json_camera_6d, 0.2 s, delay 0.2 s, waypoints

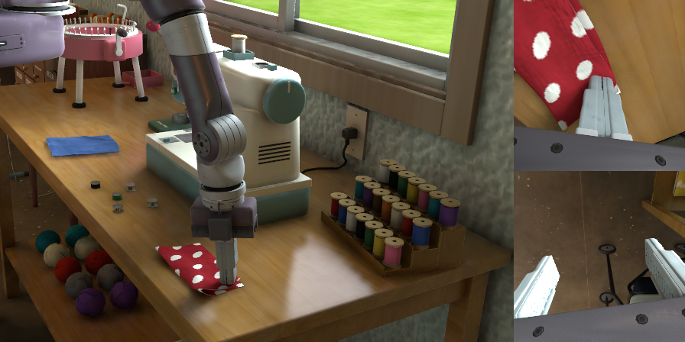R -380 -11 823, -4 94 35, 75 -20 63, 94. L -45 162 1090, 4 94 34, 99 0 -14, 0. Camera 1299, 4 -94 -35
{"right": {"position": [-0.380, -0.011, 0.823], "rotation": [-0.659, -0.287, 0.695, 0.751, -0.199, 0.630], "gripper": 0.094}, "left": {"position": [-0.045, 0.162, 1.090], "rotation": [0.133, -0.338, 0.932, 0.990, 0.003, -0.141], "gripper": 0.000}}

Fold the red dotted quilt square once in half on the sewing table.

{"right": {"position": [-0.379, -0.011, 0.823], "rotation": [-0.659, -0.286, 0.695, 0.751, -0.199, 0.630], "gripper": 0.094}, "left": {"position": [-0.040, 0.165, 1.091], "rotation": [0.139, -0.335, 0.932, 0.989, 0.009, -0.144], "gripper": 0.007}}
